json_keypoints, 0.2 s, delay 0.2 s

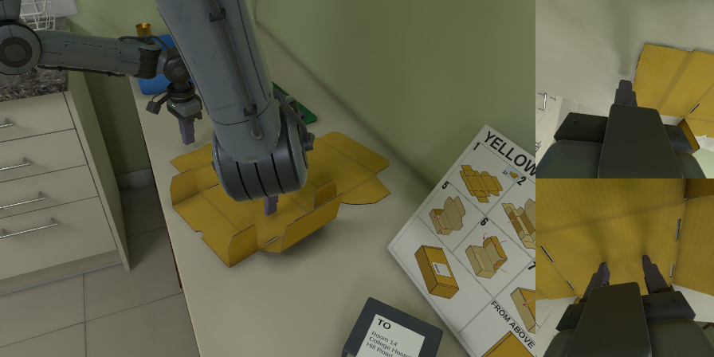R 308 -8 828, 0 0 -100, 2 -100 0, 60. L 302 304 833, 0 0 -100, 3 -100 0, 0. Base. Camera -103 -579 1461, 47 62 -63, 79 -61 -1
{"right": {"points": [308.0, -8.1, 948.5, 307.4, 32.2, 828.5, 309.3, -47.8, 828.4]}, "left": {"points": [301.7, 304.7, 953.3, 301.9, 294.5, 833.3, 301.4, 314.5, 833.3]}, "base": [0.0, 0.0, 0.000]}

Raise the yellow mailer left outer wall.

{"right": {"points": [308.1, -6.6, 930.1, 307.9, 33.7, 810.2, 309.1, -46.3, 810.1]}, "left": {"points": [304.0, 299.5, 930.8, 304.0, 289.1, 810.9, 303.7, 309.2, 810.8]}, "base": [0.0, 0.1, 0.000]}
